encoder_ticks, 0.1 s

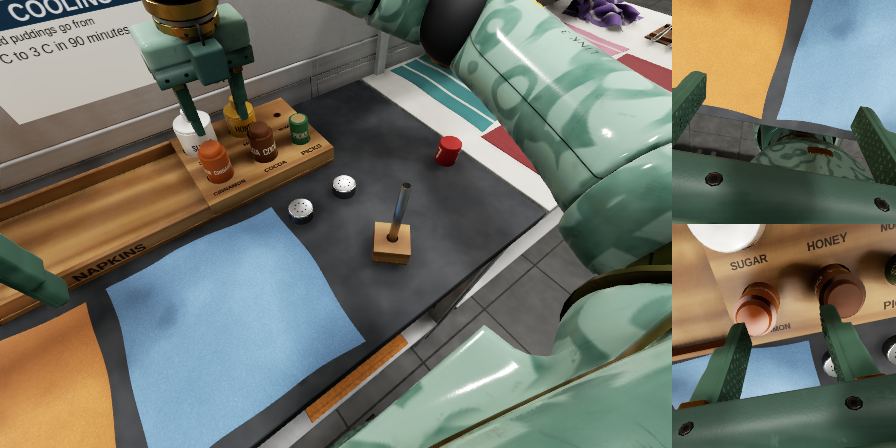R joints 108 25 -75 86 132 -129 107, 590 -115 130, 10 0 -100, 1 -100 0, 53. L joints 138 41 -94 126 155 -109 120, 389 138 181, 0 0 -100, 0 -100 0, 110. Torso joints 184. Base. Head -34 54. Camera 199 -41 385, 48 -33 -81, -57 -82 0
3276,2330,1196,3031,3555,576,3263,53,3620,2510,983,3483,3813,804,3412,110,184,0,0,2048,1656,2666

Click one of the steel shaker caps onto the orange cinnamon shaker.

3273,2398,1173,3148,3592,597,3308,55,3620,2510,983,3482,3813,804,3412,110,184,0,0,2048,1656,2666
